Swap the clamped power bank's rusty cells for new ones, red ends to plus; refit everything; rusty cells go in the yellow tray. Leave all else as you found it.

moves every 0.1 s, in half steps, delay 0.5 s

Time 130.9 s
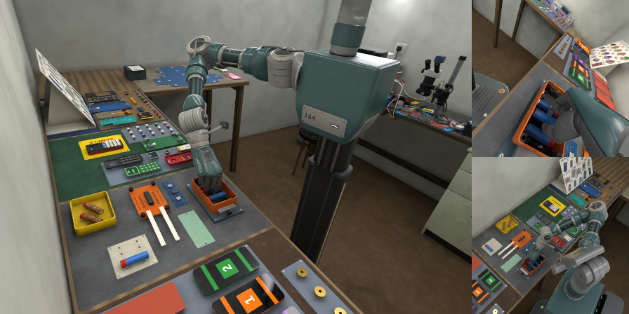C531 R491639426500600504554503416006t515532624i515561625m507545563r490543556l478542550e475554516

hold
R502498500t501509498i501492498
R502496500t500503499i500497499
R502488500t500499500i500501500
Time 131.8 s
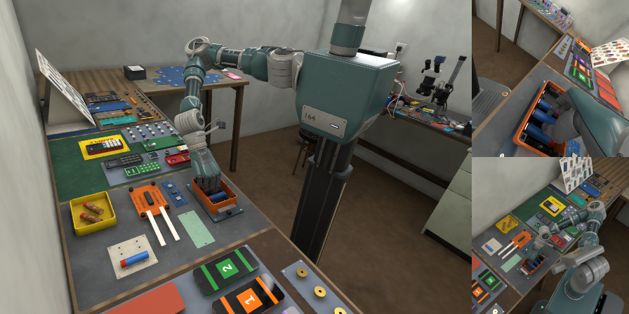C531 R491639426504600506554503416007t515531625i515562625m507545563r490543556l478542550e474554515

R457490429502500500500t500496500m499499507r500498507l501498506
R446496414t500499500i499502500m499500506l501499503
R445500409m500500502r499501503
R443498407500500500500m500500502r500500502l500500502
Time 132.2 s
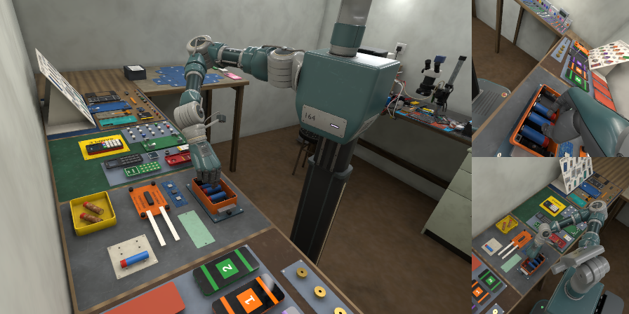C531 R490631424503600505554503416010t515529625i515563625m507545564r490543557l478542551e475553516

R445498409m500500502r500500502
R445498409500500500500m500499503
R445498409500500500500m500500502r500499501l500500502e478506407
R443498407m500501502r500499501
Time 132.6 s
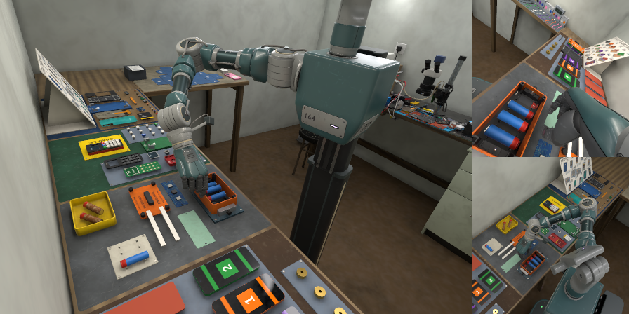C531 R478630405504600507554503416015t515526625i515568625m506543570r490541563l479540556e465554500

R443498407
R445498409500500500500l501499501
R445498409
R446502412
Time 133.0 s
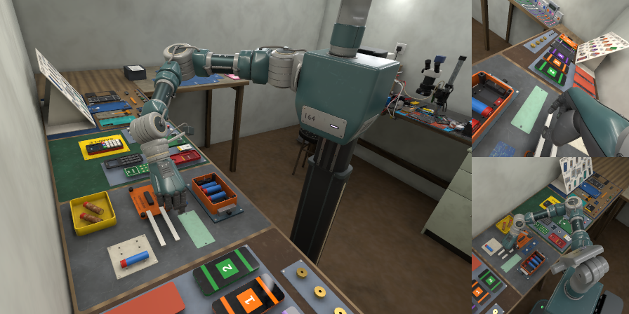C531 R468630389505600507554503416015t515526625i515568625m506543573r490541565l478540558e459556481

R455514426
R467528447
R481536473
R494530490500500502500
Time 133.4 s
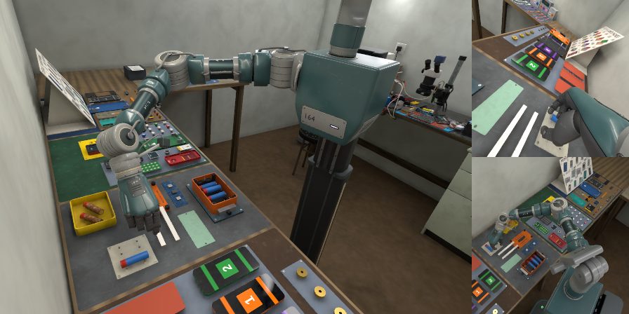C531 R456630370506600507555503416015t515526625i515568625m507544574r490540566l479539560e458559460

R500518500
R502504500
R502498500500500500500
R504498499
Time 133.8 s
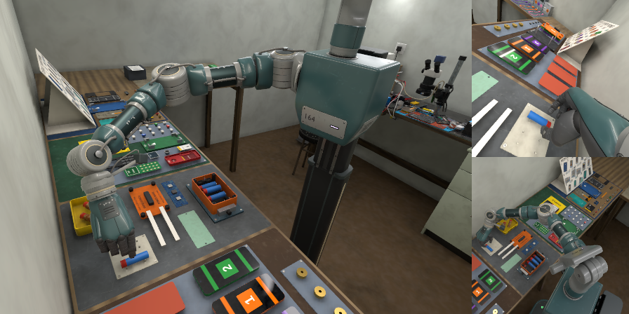C531 R448635358506600507554503416015t515526625i515568625m506544574r490540566l479539560e461564444

hold
hold
hold
R504510499
